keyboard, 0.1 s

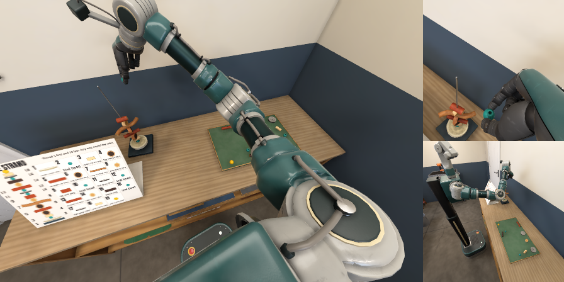R -295 267 449, -31 93 -22, -56 1 83, 5, tips 15 32 125, 15 61 126, 6 44 71, -10 41 63, -21 39 57. Base. Head -28 55. Camera 687, 0 82 57, 100 0 0

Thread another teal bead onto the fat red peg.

> a18 r3 s1 q3 x5
